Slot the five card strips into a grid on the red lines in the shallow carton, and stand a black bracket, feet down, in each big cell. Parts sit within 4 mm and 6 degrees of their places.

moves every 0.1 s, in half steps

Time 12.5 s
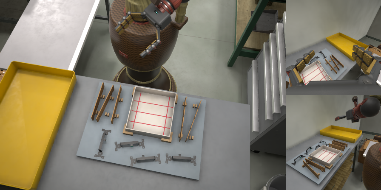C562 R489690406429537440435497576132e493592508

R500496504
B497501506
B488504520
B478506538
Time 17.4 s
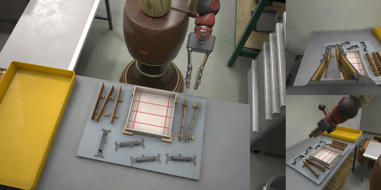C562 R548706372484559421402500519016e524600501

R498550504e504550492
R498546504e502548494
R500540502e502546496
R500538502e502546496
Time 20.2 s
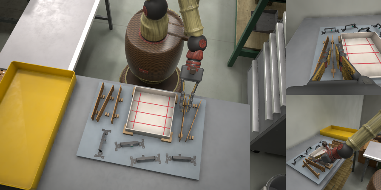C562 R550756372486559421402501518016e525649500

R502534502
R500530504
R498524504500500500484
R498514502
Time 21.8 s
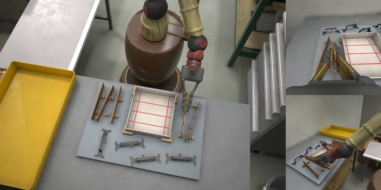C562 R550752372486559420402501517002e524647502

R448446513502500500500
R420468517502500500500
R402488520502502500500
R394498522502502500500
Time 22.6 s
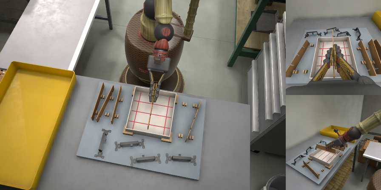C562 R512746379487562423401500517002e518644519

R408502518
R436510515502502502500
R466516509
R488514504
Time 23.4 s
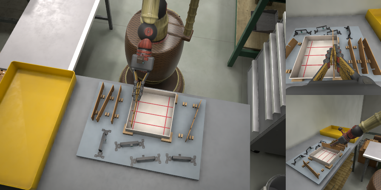C562 R497749382486563424402499518002e519647520

hold
R500504502
R500510500500500498500
R498512498
R498510498498500500500
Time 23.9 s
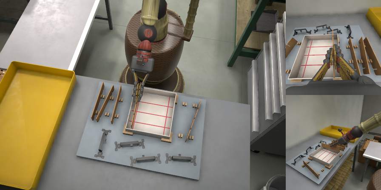C562 R497751381486563424402500518002e519649519

R498510500
R500508504496500500500
R500512506494500500500
R500516508492500502500
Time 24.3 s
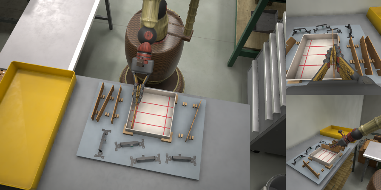C562 R497754381486561422402500518002e519656522

R500520506
R500526504496500500500
R498528502
R498522502
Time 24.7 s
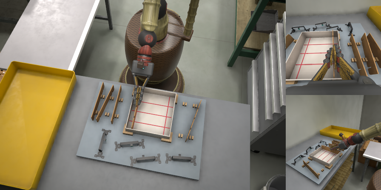C562 R497759381486559421402500518002e520666525

R500510502
hold
hold
hold
hold
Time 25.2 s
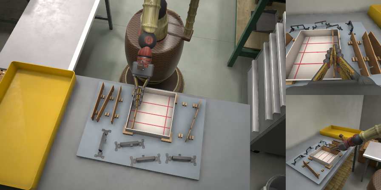C562 R497762381486559420402500518002e520668525

hold
R498498504500502500500
R498502504
R498504504
R498502504
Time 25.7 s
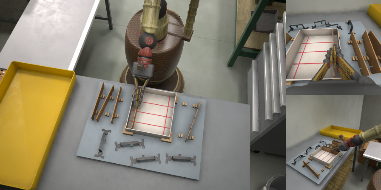C562 R497763382485559420402500519002e520669525

hold
hold
R500498502500500500510
R500498502500500500504
hold
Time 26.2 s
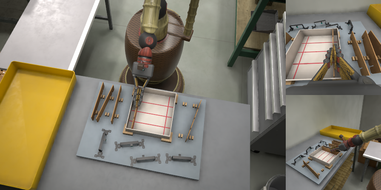C562 R497763382485559421402500519002e520669525

hold
hold
hold
hold
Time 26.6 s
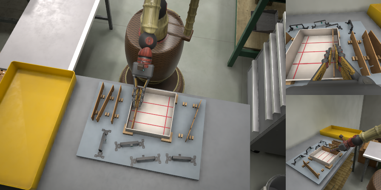C562 R497763382485559421402500519010e520669525

hold
hold
hold
hold
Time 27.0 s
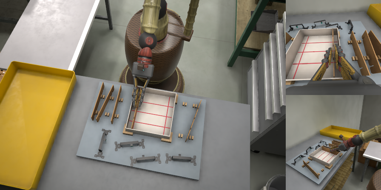C562 R497763382485559421402500519010e520669525

hold
hold
R498484502
R498470502
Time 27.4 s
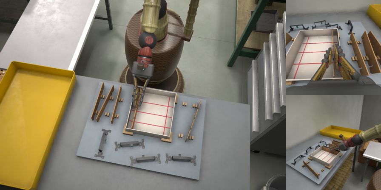C562 R497761382485559421402500519010e520668525

R500460502
R500460502
R500452502
R506448500500500500506
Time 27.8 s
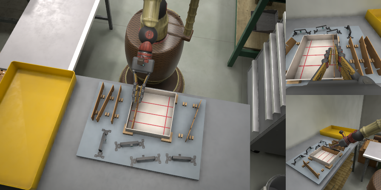C562 R497754382485559421402500519010e520660525

R532458495500502500500
R560474489500506500500
R584488485500508500500
R598496484498510500500
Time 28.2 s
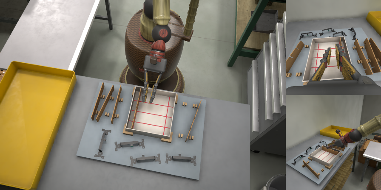C562 R512748379481559422403500523016e518651521

R604502482498510500500
R604502482498508498500
R604500482500508498500
R604498482500508498500
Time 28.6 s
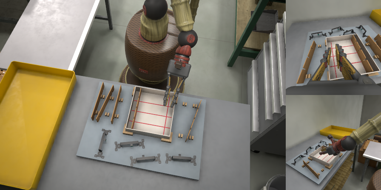C562 R535749374475559423405500531016e519650510

R604500482498508498500
R602502482498508498500
R598502484500508498500
R590502484500506500500
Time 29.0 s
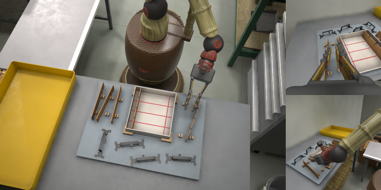C562 R557750370470559425407500538016e529651496

R562510489498504500500
R532516497498502498500
R508510502
hold
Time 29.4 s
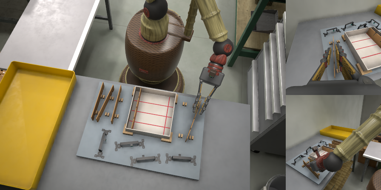C562 R563753369469559425408501539016e535653491

R498498502
hold
hold
hold
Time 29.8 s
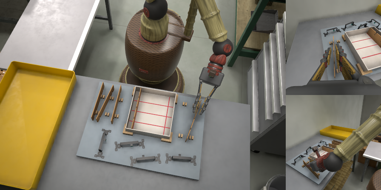C562 R564753369469559425408501539016e535653490

R498510502
R498524502
R498532502
R500532502
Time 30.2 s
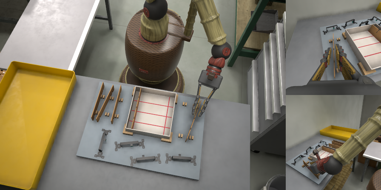C562 R563758369469559425408501539016e536655488

R498528504
R498522504500498500484
R498512502
R498504502500500500500
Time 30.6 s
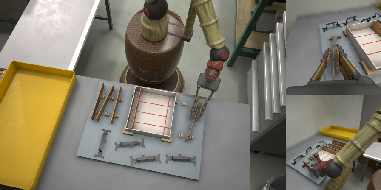C562 R563764369469559425408501538016e537657487

R500498502
hold
hold
hold
